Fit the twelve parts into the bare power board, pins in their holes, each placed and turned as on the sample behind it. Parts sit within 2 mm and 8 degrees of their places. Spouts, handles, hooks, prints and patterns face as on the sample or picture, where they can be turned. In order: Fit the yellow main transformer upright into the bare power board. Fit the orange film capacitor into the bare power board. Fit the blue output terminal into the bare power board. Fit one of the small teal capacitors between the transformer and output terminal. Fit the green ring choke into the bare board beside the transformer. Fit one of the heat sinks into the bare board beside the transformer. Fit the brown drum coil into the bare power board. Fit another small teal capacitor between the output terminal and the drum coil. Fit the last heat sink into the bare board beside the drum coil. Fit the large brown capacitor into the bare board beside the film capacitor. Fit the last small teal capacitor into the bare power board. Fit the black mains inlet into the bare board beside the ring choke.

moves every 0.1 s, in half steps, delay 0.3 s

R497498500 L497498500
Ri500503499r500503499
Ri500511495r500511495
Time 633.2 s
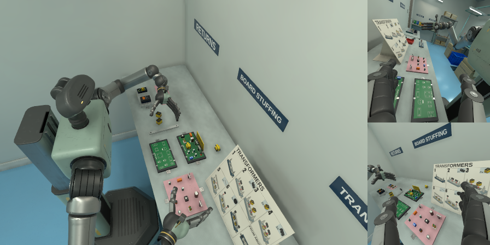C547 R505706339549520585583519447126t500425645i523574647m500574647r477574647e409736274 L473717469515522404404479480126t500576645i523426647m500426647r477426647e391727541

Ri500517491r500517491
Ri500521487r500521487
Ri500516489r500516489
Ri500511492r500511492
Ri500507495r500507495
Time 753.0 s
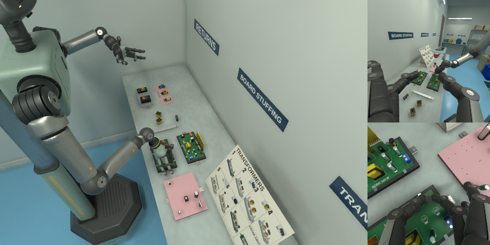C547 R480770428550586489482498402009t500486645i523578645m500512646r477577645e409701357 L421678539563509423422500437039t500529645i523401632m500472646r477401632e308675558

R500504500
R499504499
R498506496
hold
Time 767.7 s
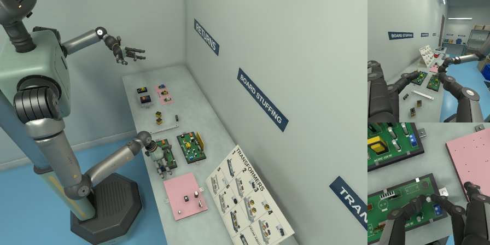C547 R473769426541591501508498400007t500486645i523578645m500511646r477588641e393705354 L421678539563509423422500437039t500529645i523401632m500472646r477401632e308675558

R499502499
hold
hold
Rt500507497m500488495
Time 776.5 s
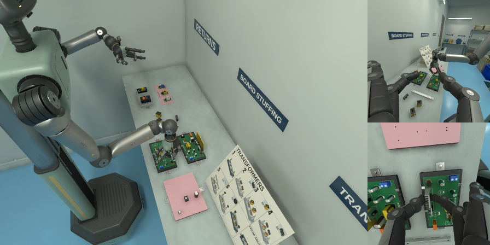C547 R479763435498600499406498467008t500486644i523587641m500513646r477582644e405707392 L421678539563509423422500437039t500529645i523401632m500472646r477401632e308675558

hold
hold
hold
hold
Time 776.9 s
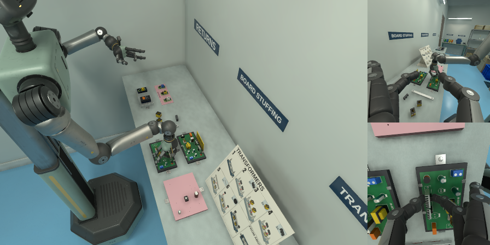C547 R478767437498600499406498467008t500486644i523587641m500513646r477582644e403707395 L421678539563509423422500437039t500529645i523401632m500472646r477401632e308675558

hold
R501498496
hold
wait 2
R500502497
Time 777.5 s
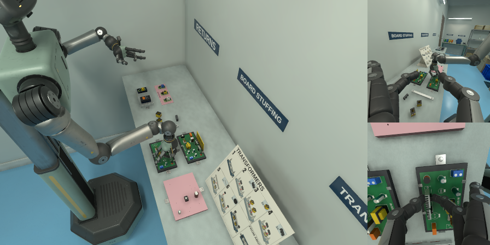C547 R478767437498600499406498467008t500486644i523587641m500513646r477582644e403707395 L421678539563509423422500437039t500529645i523401632m500472646r477401632e308675558

R500504497501500496500
R500504497
R497504497
R499502499
R499504499
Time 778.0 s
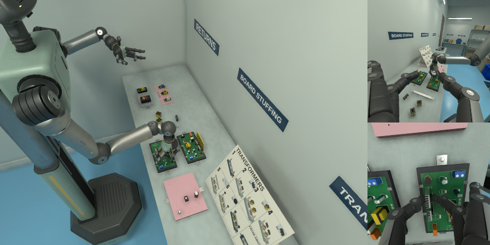C547 R479768437499600500406499467008t500486644i523587641m500513646r477582644e402707395 L421678539563509423422500437039t500529645i523401632m500472646r477401632e308675558

R500504497
R500504497
hold
R499502499
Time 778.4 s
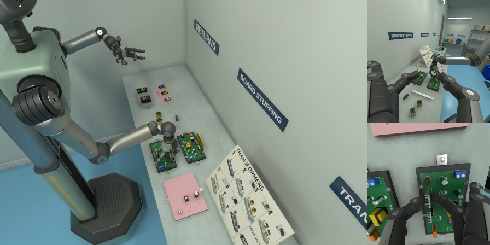C547 R479769437500600500406500467008t500486644i523587641m500513646r477582644e402707396 L421678539563509423422500437039t500529645i523401632m500472646r477401632e308675558

hold
hold
hold
Rt500504499m500493498
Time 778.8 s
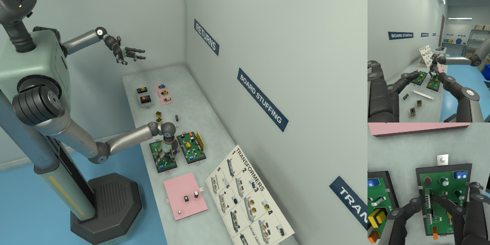C547 R479770437500600500406500467009t500486645i523587641m500513646r477582644e402707396 L421678539563509423422500437039t500529645i523401632m500472646r477401632e308675558

Rt500499500m500499500
Rm500501500
Rt500499500
Rt500499500m500501500
Rm500501500
Rt500497500m500503500
hold
Ri500504497r500506497
Rt500498500i500508494r500512493
Ri500512491m500501500r500514490
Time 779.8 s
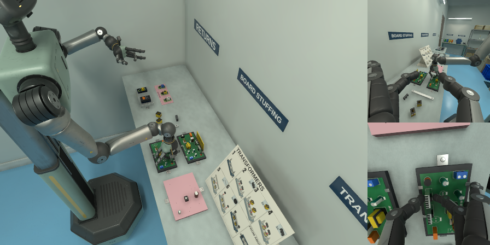C547 R479770437500600500406499467016t500483645i523587641m500516647r477582644e402707396 L421678539563509423422500437039t500529645i523401632m500472646r477401632e308675558

Ri500510492r500510492
Ri500508494
hold
hold
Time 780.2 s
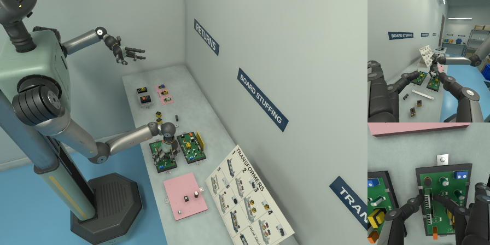C547 R479770437500600500406500467019t500481645i523596635m500517647r477592638e402707396 L421678539563509423422500437039t500529645i523401632m500472646r477401632e308675558

R500492497t500496500i500501499m500503500
R500480494500498500500t500495500i500501499m500505500
R508462483500490500500t500495500
R519452468499480499500
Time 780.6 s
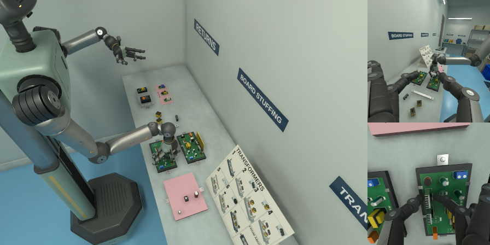C547 R479770437499600500406499467019t500481645i523602630m500518647r477593637e402707396 L421678539563509423422500437039t500529645i523401632m500472646r477401632e308675558

R530460451499468499500
R537476435497458497500
R542488427496454499500
R543496425496452499500
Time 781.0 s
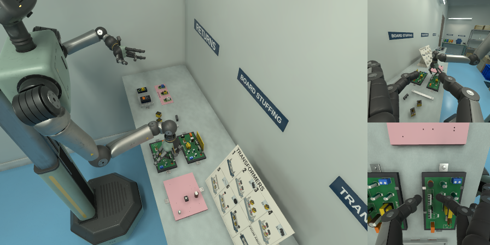C547 R482762432500600499410500457029t500476645i523602629m500522647r477593637e404707392 L421678539563509423422500437039t500529645i523401632m500472646r477401632e308675558

R545498424496452496500
R545500424497452494500
R543500425497452494500
R543498425497452494500
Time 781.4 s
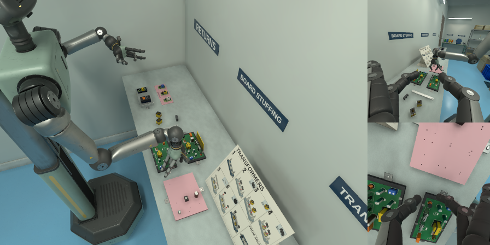C547 R491760417503600497431499428029t500475645i523602629m500523647r477593637e406707387 L421678539563509423422500437039t500529645i523401632m500472646r477401632e308675558

R543498422498452496500
R542498427500452494500
R543500425500452494500
R543504425500452494500
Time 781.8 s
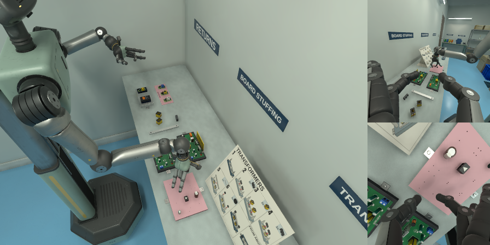C547 R503760398508600497465500406030t500475645i523602629m500523647r477593637e409706385 L421678539563509423422500437039t500529645i523401632m500472646r477401632e308675558

R537510435500460494500
R527518448498468496500
R516516468498480496500
R507508484500492497500
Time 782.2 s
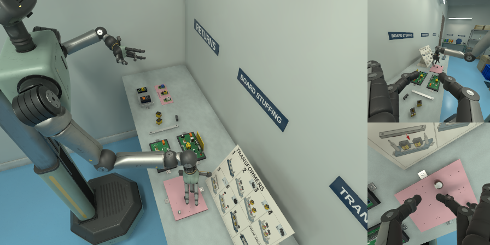C547 R511761385512599500496501400030t500475645i523602629m500523647r477593637e413704384 L421678539563509423422500437039t500529645i523401632m500472646r477401632e308675558

hold
R499500499
hold
hold
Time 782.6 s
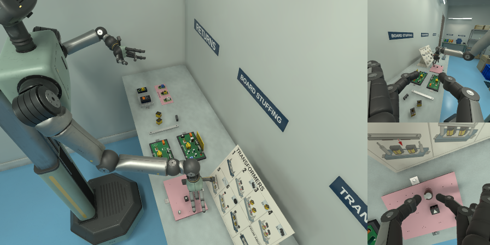C547 R515764379514599502509500400030t500475645i523602629m500523647r477593637e416703382 L421678538563509423422500437039t500529645i523401632m500472646r477401632e308675558

R499504499
R499508501
R499514501
R499518499
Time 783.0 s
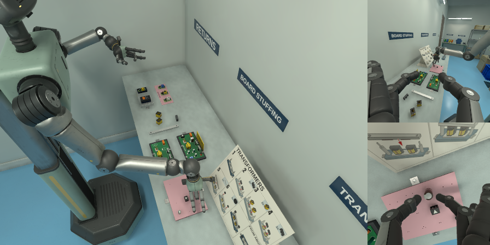C547 R515764379514599501509500400030t500475645i523602629m500523647r477593637e416703382 L421678538563509423422500437039t500529645i523401632m500472646r477401632e308675558

R497516497
R499512499
R499506499
hold
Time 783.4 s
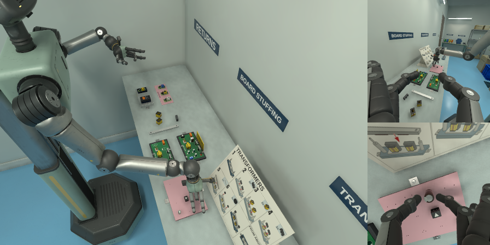C547 R515768380514599501509500400030t500475645i523602629m500523647r477593637e416703382 L421678539563509423422500437039t500529645i523401632m500472646r477401632e308675558

hold
Rt500503500m500496500r500510492
Rt500505500m500495500
Rm500495500
Rt500505500m500495500
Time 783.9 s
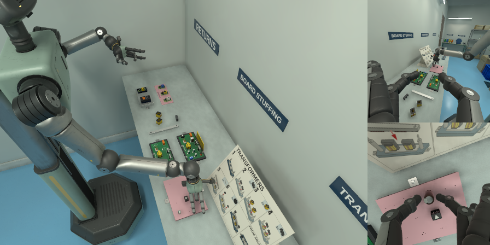C547 R515769380514599501509500400030t500475645i523602629m500523647r477593637e416703383 L421678538563509423422500437039t500529645i523401632m500472646r477401632e308675558

Rt500505500m500495500
Rt500502500m500499500
Rt500503499i500499501m500495498
Rt500506498i500495504m500489496r500497502
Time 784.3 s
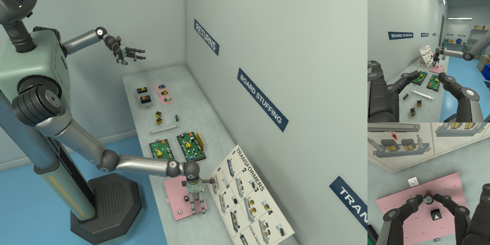C547 R515769380514599501509500400019t500480645i523602629m500517647r477602630e416703383 L421678538563509423422500437039t500529645i523401632m500472646r477401632e308675558

Rt500508497i500494505m500486494r500493506
Ri500494505r500491507
Rt500509497i500494505m500486495r500493505
Ri500494505r500495503
Ri500493505r500499501
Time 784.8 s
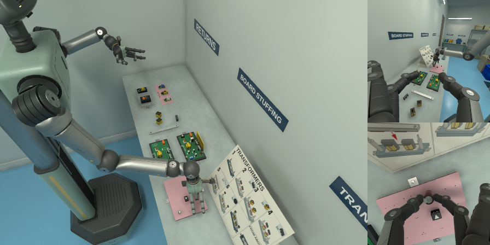C547 R515769380514599501509500400017t500481645i523598633m500516646r477596635e416703383 L421678538563509423422500437039t500529645i523401632m500472646r477401632e308675558

hold
hold
Ri500496502r500501499
hold
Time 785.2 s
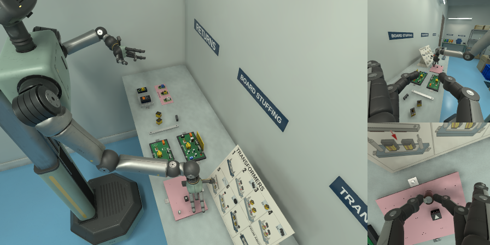C547 R515769380514599501509500400017t500481645i523592638m500516646r477587642e416703383 L421678538563509423422500437039t500529645i523401632m500472646r477401632e308675558

Ri500496502e506498511
R499496499i500495503m500487495
R499488499
R496474502500498500500
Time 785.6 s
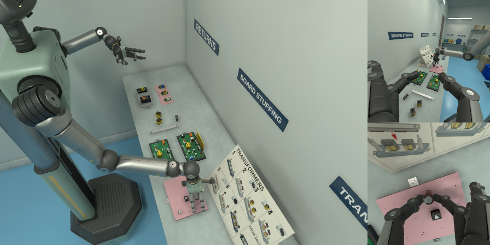C547 R515769380514599501509500400017t500481645i523586641m500516646r477586642e416703383 L421678538563509423422500437039t500529645i523401632m500472646r477401632e308675558

R489454514500490500500
R478440532500480500500
R465440555500466500500
R455454570499456501500
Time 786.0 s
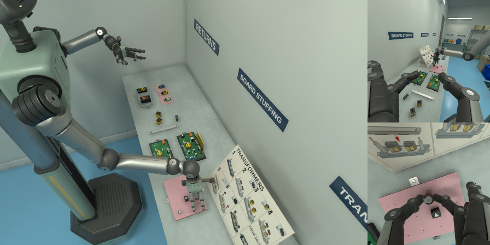C547 R514765380514599502510500401017t500481645i523582644m500516646r477584643e415703384 L421678539563509423422500437039t500529645i523401632m500472646r477401632e308675558

R451474578499452501500
R450490582500450500500
R448498581501450501500
R450500579501450501500
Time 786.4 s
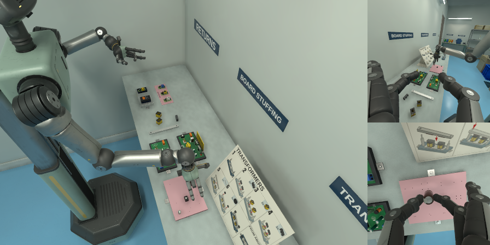C547 R508754391513599504532499405017t500481645i523581644m500516646r477584643e410706387 L421678538563509423422500437039t500529645i523401632m500472646r477401632e308675558

R450500579500450500500
R448500581500450500500
R450498579501452501500
R448500581501450501500
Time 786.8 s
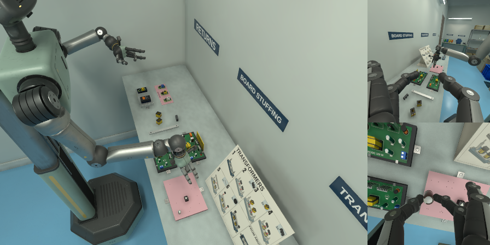C547 R495753412511599509569499427017t500481645i523581644m500516646r477584643e399708394 L421678539563509423422500437039t500529645i523401632m500472646r477401632e308675558

R451500580500450500500
R450500582500450500500
R450502579501450501500
R450508579501450501500
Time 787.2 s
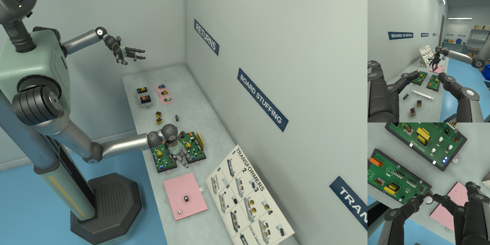C547 R484753430507599512591499458017t500481645i523581644m500516646r477584643e393709399 L421678539563509423422500437039t500529645i523401632m500472646r477401632e308675558

R455520570503456500500
R463534556503466500500
R477544533500478500500
R489542512500490500500
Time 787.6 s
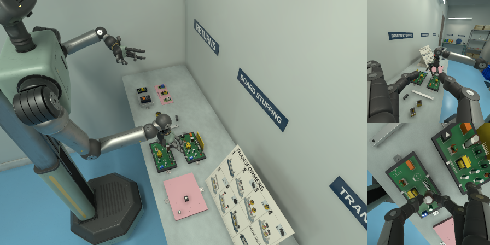C547 R473754447502599513600499494017t500481645i523581644m500516646r477584643e390708403 L421678539563509423422500437039t500529645i523401632m500472646r477401632e308675558

R497528500
R499514499
hold
R500500497
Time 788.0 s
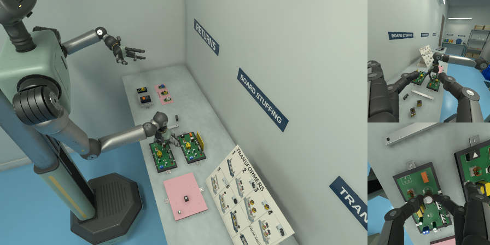C547 R469763454500599513600499508017t500481645i523581644m500516646r477584643e391708402 L421678539563509423422500437039t500529645i523401632m500472646r477401632e308675558

hold
hold
R499500499
R499504499500498503500
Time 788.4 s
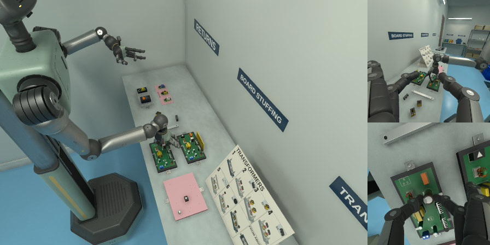C547 R469765454500599514600499508017t500481645i523581644m500516646r477584643e391708401 L421678539563509423422500437039t500529645i523401632m500472646r477401632e308675558

R500506497500496503500
R500504497
R499504499
R497504497
R498504496
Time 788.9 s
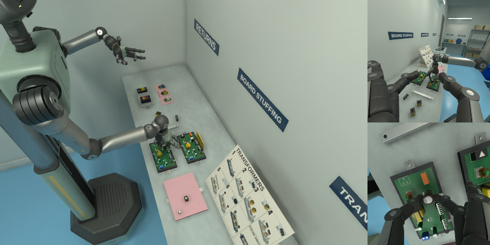C547 R469766454499599514600500509017t500481645i523581644m500516646r477584643e391708402 L421678539563509423422500437039t500529645i523401632m500472646r477401632e308675558

R500502497
R500502497
R499502499
R499502499
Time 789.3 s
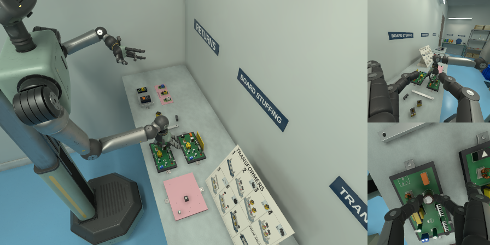C547 R469767454499599514600500510017t500481645i523581644m500516646r477584643e391708402 L421678539563509423422500437039t500529645i523401632m500472646r477401632e308675558

hold
hold
Rt500508497m500489496
Rt500503499m500495499r500502499
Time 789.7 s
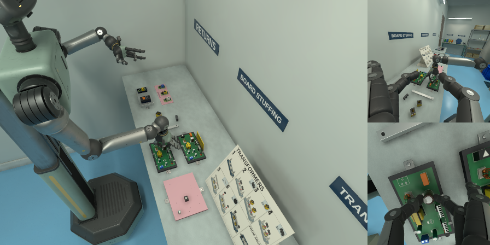C547 R469767454499599514600500510017t500481645i523581644m500516646r477584643e392708402 L421678539563509423422500437039t500529645i523401632m500472646r477401632e308675558

Rt500499500m500501500r500501500
hold
Rt500499500
Rt500499500m500501500r500499500
Rt500497500i500504498m500503500r500503498
Rt500495500m500505500r500502499
Rt500496500i500506496r500504498
